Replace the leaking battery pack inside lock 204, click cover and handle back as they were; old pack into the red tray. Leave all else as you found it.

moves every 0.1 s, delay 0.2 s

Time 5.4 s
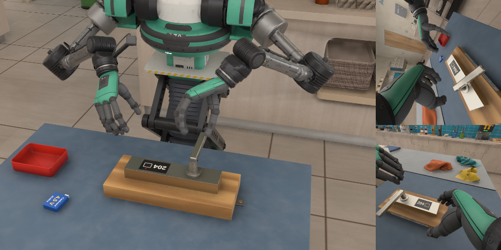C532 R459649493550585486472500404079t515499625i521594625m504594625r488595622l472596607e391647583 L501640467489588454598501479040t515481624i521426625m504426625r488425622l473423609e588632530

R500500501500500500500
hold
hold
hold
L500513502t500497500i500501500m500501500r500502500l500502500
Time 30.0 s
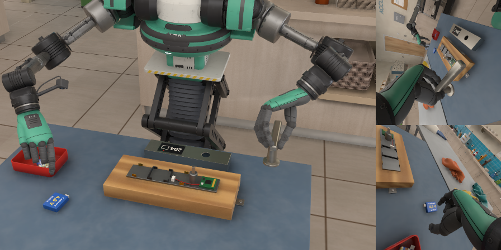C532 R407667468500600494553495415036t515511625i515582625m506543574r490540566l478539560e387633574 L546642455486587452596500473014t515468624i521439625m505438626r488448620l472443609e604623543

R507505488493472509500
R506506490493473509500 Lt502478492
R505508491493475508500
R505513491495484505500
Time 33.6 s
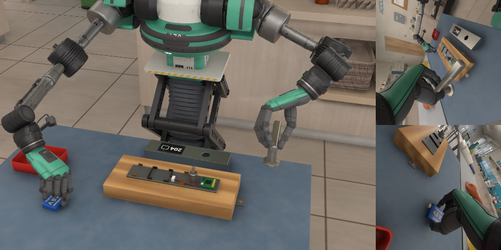C532 R412686456489596475592500460025t515517625i515572626m506543574r490540566l478539560e404632557 L546642455486587452596501473014t515468624i521439625m505438625r488449620l472443609e604623543

R500498500t502529492i504473491m500500497r500500497l501500497
R500488500t502530491i503471490m500500497r500500497l500500497
R500476500i503471490m500500497r500500497
R501462500m500500497r500500497l500500498e487489504
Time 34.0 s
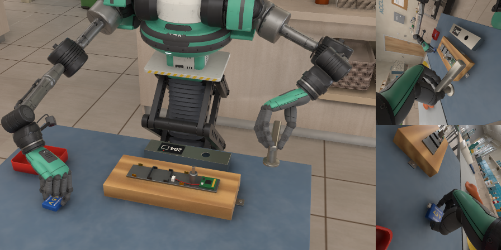C532 R411685456489596475592500460023t515519624i516571625m506543571r490540563l479539557e404632557 L546642455486587452596501473014t515468624i521439625m505438625r488449620l472443609e604623543

R505454502500502500500t502529492m500500497r500500497l501501498e485488504
R515459504500509500500
R527470506500516500500m500500497r500501497l500501498
R539485509501523500500
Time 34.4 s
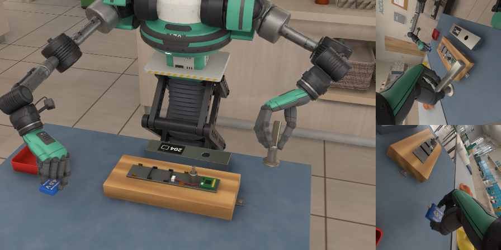C532 R413670457488596475591500458023t515519624i514570625m506543567r490540559l479540554e400628558 L546642455486587452596501473014t515468624i521439625m505438625r488449620l472443609e604624543

R545492510500528499500
R549498511500531499500m500501498r499501499l500501499 Li499515494m500509496r500500501
R550499511500531499500
R551499511500531499500
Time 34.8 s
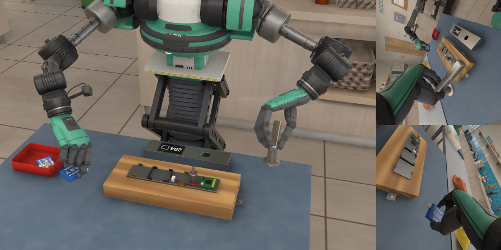C532 R428664460481596480572500430023t515519624i514570625m506543564r490541557l479541552e396631563 L546642455486587452596501473014t515468624i521439625m505438625r488449620l472443609e604623543

R551499511500531500500m500501500r500502499l500500499 Lr500498501
R550499511500531500500
R550498510500531500500
R550499510500531500500
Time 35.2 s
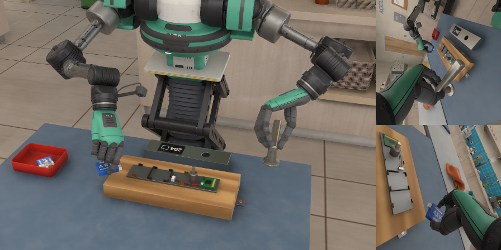C532 R449664465475596490536500407024t515519624i514570625m506545563r490543556l478542551e402635561 L546642455486587452596500473014t515468624i521439625m504438625r488449620l472443609e604623543

R549499510500530501500
R545501510501529501500
R538504509501527501500e547489484
R528510507500518501500e530487489
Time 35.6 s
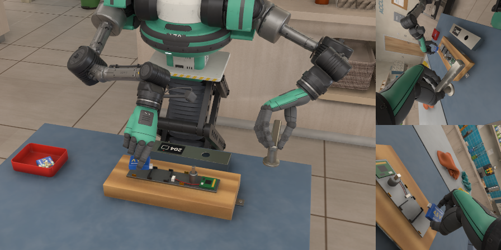C532 R468664469473596501494500400024t515519624i514570625m506545563r490543556l478542551e420636552 L546642455486587452596500473014t515468624i521439625m504438625r488449620l472443609e604623543

R517514504499509501500e514490494
R507511502500503500500e505496498
hold
hold
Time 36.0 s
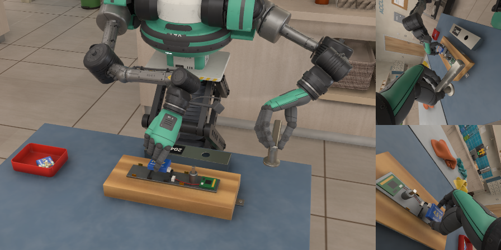C532 R479669472473596507472499404024t515519624i514570625m506545563r490543556l478542551e433632547 L546642455486587452596500473014t515468624i521439625m504438625r488449620l472443609e604623543

hold
hold
R499501499498499495500e490500501
R499503499497499490500e481500502
R498504499496498488500
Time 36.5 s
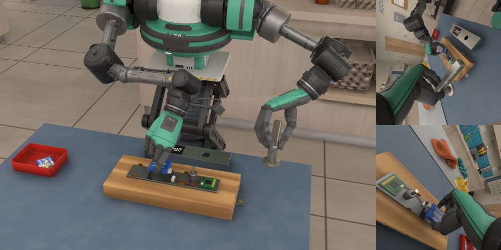C532 R479669472474596507472500404024t515519624i514570625m506545563r490543556l478542551e434632547 L546642455486587452596501473014t515468624i521439625m504438625r488449620l472443609e604623543

R498504499497498490500
R499505499498499493500
R500506499
R499505501500500500500 Li499514495r500499500
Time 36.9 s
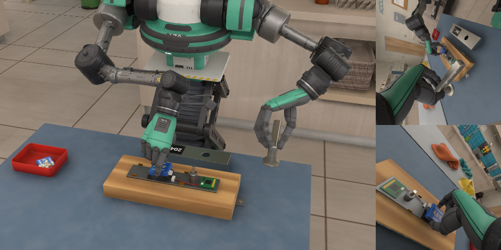C532 R479671471488599502475499403024t515519624i514570625m506545563r490543556l478542551e427634549 L546642455486587452596501473014t515468624i521439625m504438625r488449620l472443609e604624543

R497503501500500502500t501529492
R497502501501500504500
R500503500502500506500 Lt501478492r500500499
R502503500502500508500e512490493
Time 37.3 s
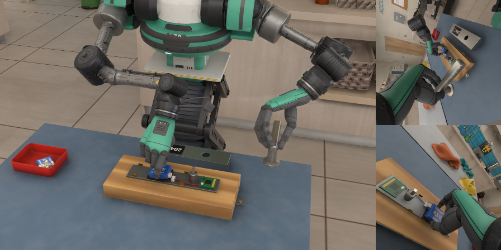C532 R478673471488599502475499403024t515519624i514570625m506545563r490543556l478542551e426635550 L546642455486587452596501473014t515468624i521439625m504438625r488449620l472443609e604624543

R502503500502500509500
R501501500501500506500
hold
hold
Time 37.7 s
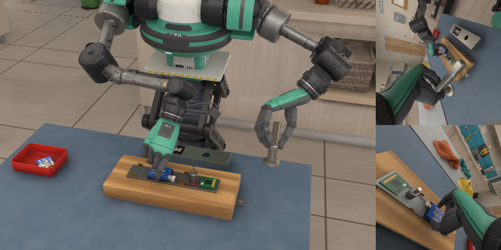C532 R479675471477597505475499403024t515519624i514570625m506545563r490543556l478542551e430632548 L546642455486587452596501473014t515468624i521439625m504439625r488449619l472443609e604623543

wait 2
Rt500515497i503485496
Rt501500500i500499500 Lr500499501
Rt500499500i500501500
Rt500499500i500501500
Rt500499500i500502500
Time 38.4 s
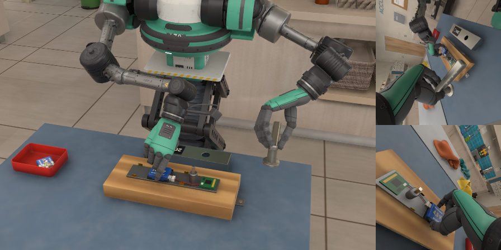C532 R479675471477597505474499403026t515517624i514572625m506545563r490543556l478542551e430632547 L546642455486587452596501473014t515468624i521439625m504439625r488449619l472443609e604623543

Rt500498500i500502500
Rt500493500i500509500m500499504r500498504l500499503
Rt500491500i500512500m500500506r500499503
Rt500494500m500500506r500498507l501498506
Ri501504500m500500506r500500504l501500503
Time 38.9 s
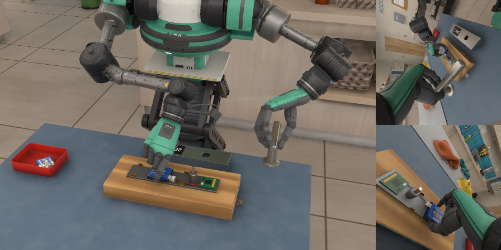C532 R479675471477597505475499403034t515512624i514579626m506544565r490542558l478541552e430632548 L546642455486587452596501473014t515468624i521439625m504438625r488449619l472443609e604623543

Rm500499505r500500504l500500503
Rr500500502l500500502
R500492501r500500502
R500477501m500500501
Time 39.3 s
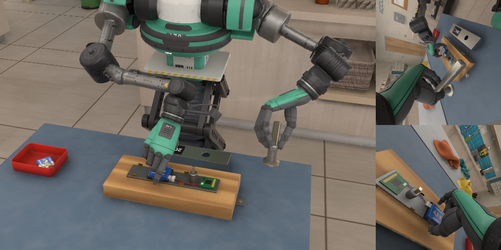C532 R479675471477597505475499403042t515508624i515585626m506544573r490542563l478540557e430632548 L546642455486587452596501473014t515468624i521439625m504438625r488449619l472443609e604623543

R503467506500500496500r500499501l501500501e492489496
R507466516498500489500r500499501e483496501
R512476529496501482500r500499501
R516487539494501475500l500499501 Lt500478492m500508497
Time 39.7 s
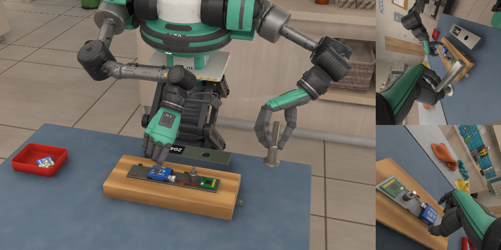C532 R480666472480598505475500403042t515508624i515585626m506544574r490541565l479540559e429629547 L546642455486587452596501473014t515468624i521439625m504438625r488449619l472443609e604623543

R519498545493501472500
R520503546492501470500
R520506544492501470500e473537538
R518511541493501471500e475534543
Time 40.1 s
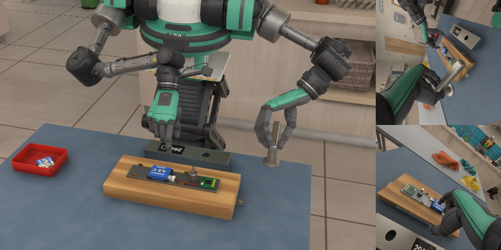C532 R488661487515599495474499404042t515508624i515585626m506544574r490540566l479539560e418638554 L546642455486587452596501473014t515468624i521439625m504438626r488448620l472443609e604623543

R514516532495500478500 L495499502
R509522520498500488500 L486500504
R505520509 L477502506
R502511503 L472502507
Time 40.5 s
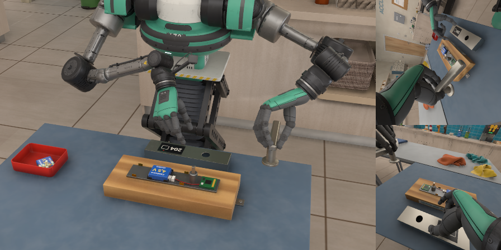C532 R496665502547587486473499404042t515508624i515585626m506544574r490540566l479539560e409652570 L545641456486587452596501473014t515468624i521439625m504438626r488448620l472443609e604623543

R500503500 L473502507
L477501507
L485500505500500501500
L493499503
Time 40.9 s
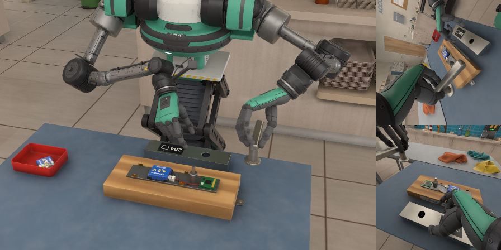C532 R497670503549586486472500404042t515508624i515585626m506544574r490540566l479539560e408655573 L534643458487587452596500473014t515468624i521439625m504438626r488448620l472443609e602625541

hold
hold
hold
Rt500498500i500503500m500500504r500500501
Rt500492501i502510501m499502521r500498512l501499504
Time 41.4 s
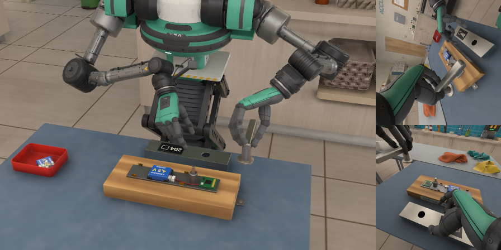C532 R497670503548586486473500404042t515508624i515585626m506544574r490540566l479539560e408654573 L531643459486587452596501473014t515468624i521439625m504438626r488448620l472443609e601626541

Rt500485500i504514500m498523542r498512541l501501526
Rt500484498i505516498m498555543r497546553l497524546
Rt500488498m499552527r497564539l492560538
Rm500536508r499552513l492561514
R500500501m500517500r501522499l496535497
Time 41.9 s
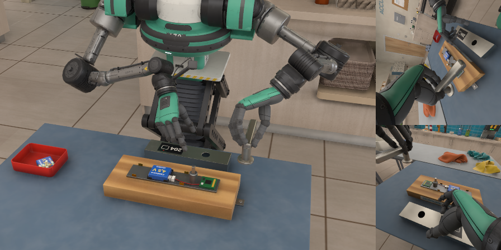C532 R497670503548586486473500404075t515494624i519600626m504567618r488553609l479541589e408654573 L531643459486587452596501473014t515468624i521439625m504438626r488448620l472443609e601626541

Rm500508499r501509498l500512495
Rl500507496
hold
hold
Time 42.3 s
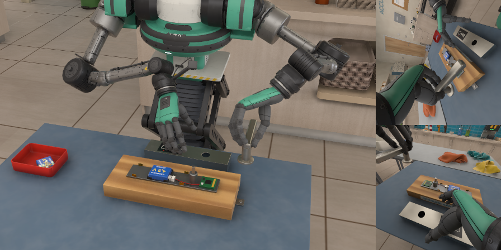C532 R497670503548586486473500404096t515488623i521606624m504605626r488603622l471598606e408655573 L531643459486587452596501473014t515468624i521439625m504438626r488448620l472443609e601626541

hold
hold
hold
Li499515494m501509496
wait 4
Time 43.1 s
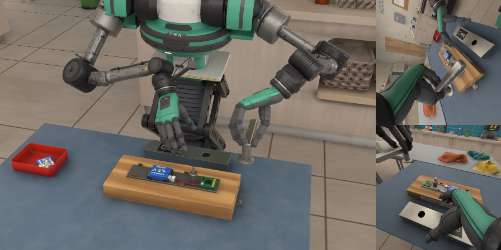C532 R497670503548586486473500404096t515487623i521606624m504606625r488607621l472602604e408655573 L531643459486587452596501473014t515468624i521439625m505438626r488448620l472443609e601626541

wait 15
R501510501500501500500t500505501i500496501m500499500r500499500l500498501
R502520502500503500500t500510501i500491501m500493500r500493500l500495503
R502526502t500509501m500488500r500488500l500495503
R501525501t500507500i501495500m500488500r500489500l500496502
R500522501t500505500i501495500m500495500r499495500e498504506
R500516501t500505500i500497500r499498500e498502504
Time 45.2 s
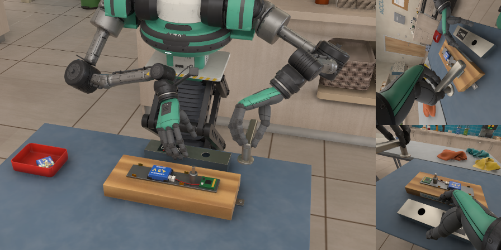C532 R497676503548586485470500405087t515496624i520597625m504599625r488599622l472597606e409657576 L531643459486587452596501473014t515468624i521439625m505438626r488448620l472443609e601626541

R500509500t500513501i500493501m500497500r500499500e499501502
Rt500500501i500499500m500499500
R500500501t500497500m500499500
hold
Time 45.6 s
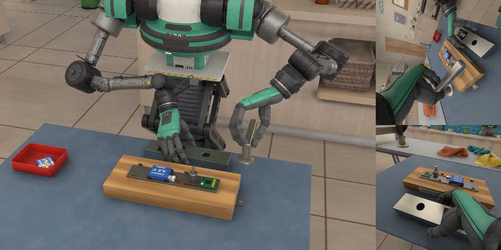C532 R498684504548586485470500405073t515504624i521592626m504593625r487594621l472594607e409658578 L531643459486587452596501473014t515468624i521439625m505438626r488448620l472443609e601626541

Rt500500499i500498500m500497500r500497500l500498501
Rt500504500i500495500m500495500r500495500l500496502
R500499500t500505500i500495500m500495500r500495500l500496502
Rt500505500i500495500m500495500r500495500l500498501
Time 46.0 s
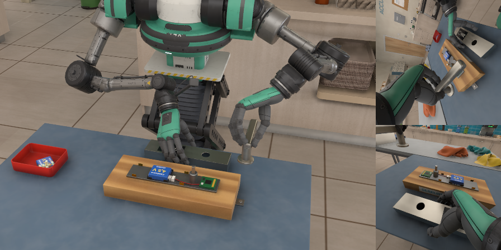C532 R498684504548586485470500405074t515502624i521592625m504592625r488592621l472594607e409658578 L531643459486587452596501473014t515468624i521439625m505438626r488448620l472443609e601626541

Rt500504500i500495500m500495500r500495500l500501499
Rt500504500i500495500m500495500r500495500
Rt500504500i500495500m500495500r500495500
Rt500504500i500495500m500495500r500495500
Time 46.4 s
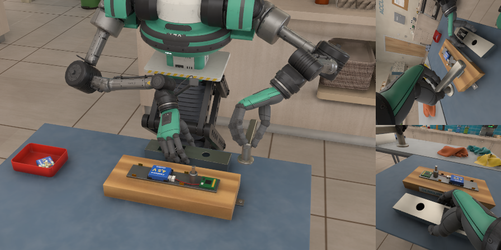C532 R497684504548586485470500405063t515507624i521586625m504586625r488587621l472590609e409658578 L531643459486587452596501473014t515468624i521439625m505438626r488448620l472443609e601626541

Rt500504500i500499500m499500500r500495500l500501500
Rt500506500i500498500m500499500r500495500l500495502
Rt501518498i500493499m500497499r500498500l500494502
Rt502528495i499486498m500493498r500497500
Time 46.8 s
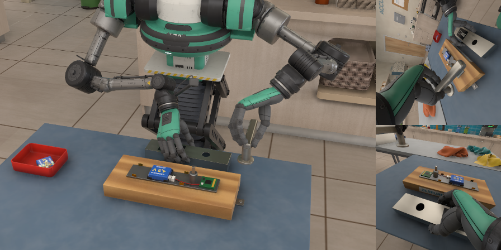C532 R498684504548586485470500405056t515510624i521581625m504581625r488580622l472593608e409658578 L531643459486587452596501473014t515468624i521439625m505438626r488448620l472443609e601626541

R500498500t502529494i499486498
R499487499t501530494i500484498m500491499r500496499
R499474498l500499500
R499459497i500483498
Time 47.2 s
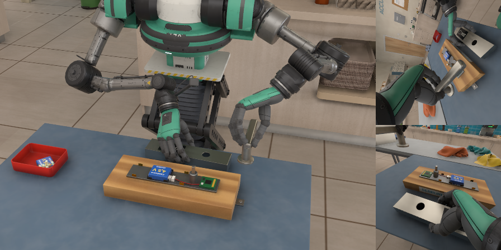C532 R498683504548586485470500405052t516513624i521580625m504581625r487580622l472587609e409658578 L531643459486587452596501473014t515468624i521439625m505438626r488448620l472443609e601626541

R498451493e502486480
R495451483e502482476
R491457471500499500500e502480476
R487472459500498500500e502482479
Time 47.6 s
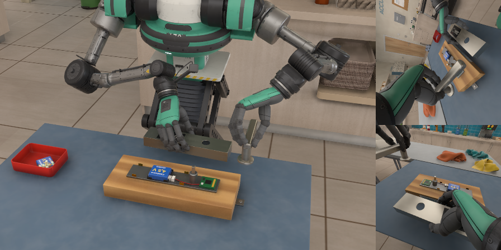C532 R497670502548586485470500405052t515513624i521580626m503580625r487580621l472586610e410655573 L531643459486587452596501473014t515468624i521439625m505438626r488448620l472443609e601626541

R485485451500497500500e502483482 Le501497499
R484494447500496500500e503484484
R485497448499497499500e505485485
R488507460499498500500
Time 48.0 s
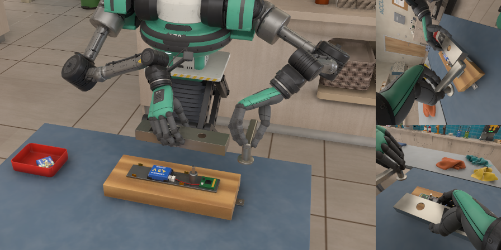C532 R493658487548587487473500404052t515513624i521580626m503580625r487580621l472586610e411647564 L531643459486587452596501473014t515468624i521439625m505438626r488448620l472443609e601626541

R491518473499499500500
R496525487 L500499501
R498525496
R500517501
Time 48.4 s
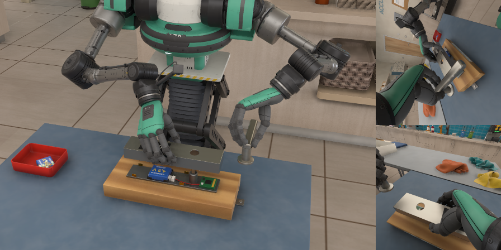C532 R488660470549586488476500403052t515513624i521580626m503580625r487580621l472586610e413643560 L531643459486587452596501473014t515468624i521439625m505438626r488448620l472443609e601626541

hold
hold
hold
R499499501
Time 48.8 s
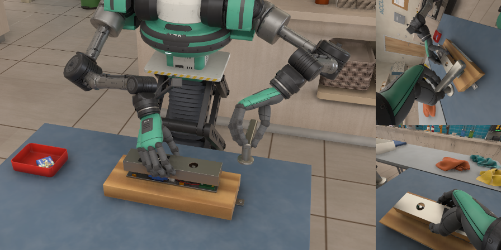C532 R487667469549586488476500403052t515513624i521580626m503580625r487580621l472586609e413646561 L531643459486587452596501473014t515468624i521439625m505438626r488448620l472443609e601626541

hold
hold
Rt500529494m501491498
R500500501
R501504501499500500500
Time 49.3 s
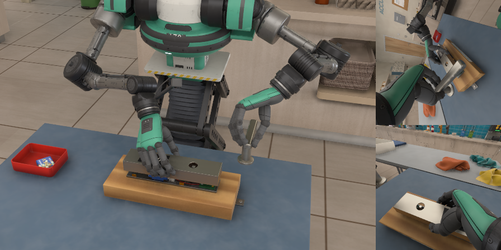C532 R487667469549586488476500403052t515513624i521580626m503580625r487580621l472586610e413646561 L531643459486587452596501473014t515468624i521439625m505438626r488448620l472443609e601626541

R501509501498501500500
R500511500
R500510500
R500508500
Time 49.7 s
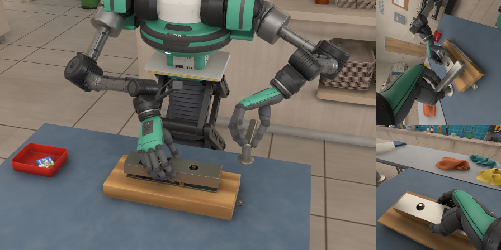C532 R487670469549586486475498403052t515513624i521580626m504580625r487580621l472586610e414647562 L531643459486587452596501473014t515468624i521439625m505438626r488448620l472443609e601626541

R500507501
R500504501
Lt500477491i500514495r500498501
hold
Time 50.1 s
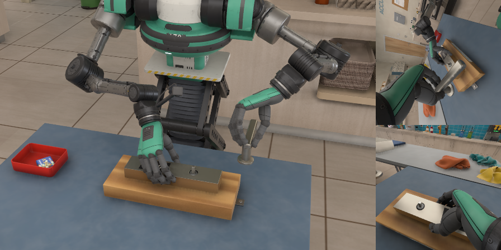C532 R487673469549586486475498403052t515513624i521580626m504580625r487580621l472586609e414649563 L531643459486587452596501473014t515468624i521439625m505438626r488448620l472443609e601626541

hold
R500505501t502544486i500475494m500487497r501494500l500499500
R500508501t504555477i499468491m500483495r501492499l500498500
R500512501t504556476l500498500
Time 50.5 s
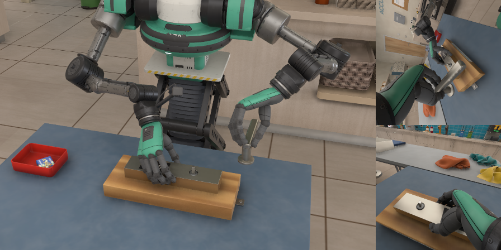C532 R487673469549586486475498403052t515513624i521580626m504580625r487580621l472586610e414649563 L531643459486587452596501473014t514468624i522439625m505438626r488448620l472443609e601626541

R500515500t504557475i499466490m501480495l500498500
R499515500l500498500
Rt505556474m501481495l500498500 Lt502477492
hold
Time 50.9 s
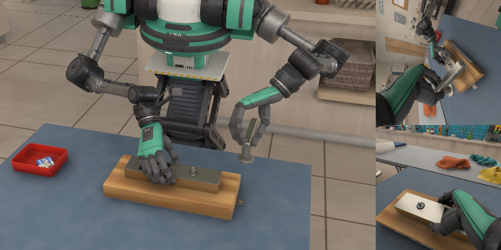C532 R487674469550585485476497403051t517514624i521580625m504580625r488580621l472583610e414649564 L531642460486586452596501473014t514468624i522439625m505438626r488447620l472443609e601626541

Rl500498500
R501512500
R501505500
R501497500l500498500e499496497
R501496500
hold
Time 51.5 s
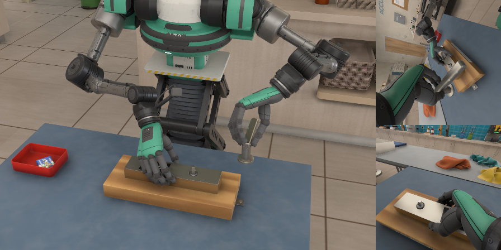C532 R487674469549586485476497403051t517514624i521580625m504580625r488580621l472580610e414649564 L531643460486586452596501473014t515468624i522439625m505438626r488448620l472443609e601626541

hold
hold
Rt504546485i500474494m500485497r500494499 Lt503473489i498516494m500510496r500501500
Rt501517498i500491499m500495499r500498500l500499500 Lt504469486i498518492m500512495
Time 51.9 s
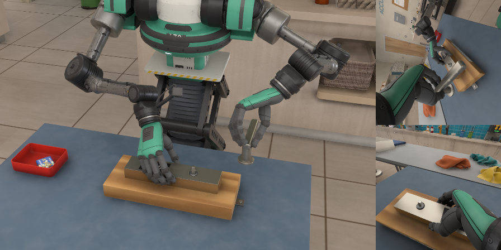C532 R487674469549586486476498403051t516514624i521580625m504580625r488580621l472580609e413648563 L531643459486587452596501473014t515468624i522439625m505438626r488448620l472443609e601626541

Rt500499500i500501500m500501500r500501500l500501500 Li499519492
R500498501i500501500r500501500l500502500 Lt504468486i500520492m500513495l500501500
Rt500499500i500502500m500502500r500502500l500502500 Li499521492
Rt501499500i500502500m500502500r500503500l500503500
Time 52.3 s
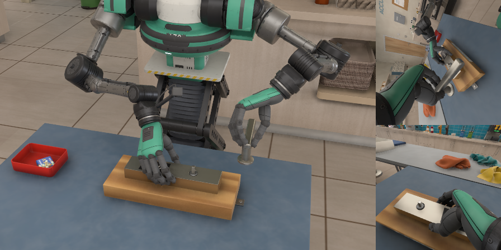C532 R487673469549586486476498403054t516512624i521581626m504581625r487581621l472580609e414648563 L531643459486587452596501473014t516467624i521438625m504438626r488449620l472443609e601626541

Rt501495499i500505500m500505500r500506500l500506500
Rt500491500i500510500m500510500r500510500l501508499
Rt499491500i500510500m500510500r500510500l501507499 Lt501469486i501522491
Rt499496500i500505500m500505500r500505500l501503499
